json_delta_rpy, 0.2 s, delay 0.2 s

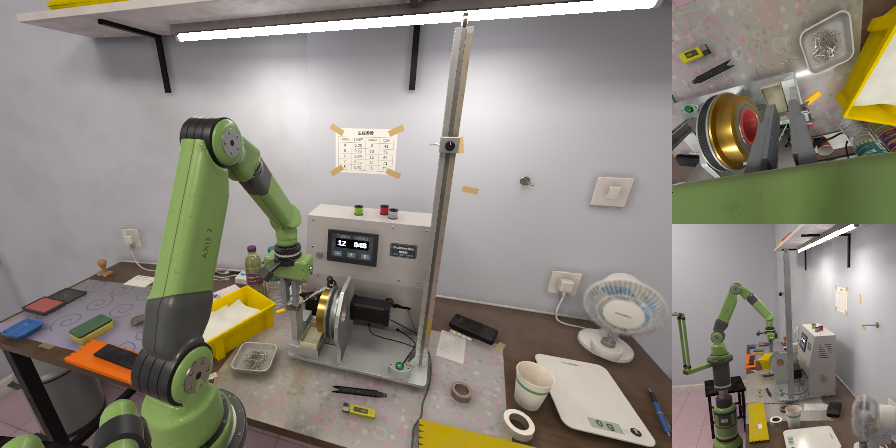R 256 221 198, 1 0 -100, -70 71 0, 14. Camera 45 -399 666, 45 82 -36, 88 -48 0

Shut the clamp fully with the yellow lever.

{"arm": {"position": {"x": 0.8, "y": 0.6, "z": 17.4}, "rotation": {"roll": -0.2, "pitch": 0.0, "yaw": 0.0}, "grip": 0.71}}
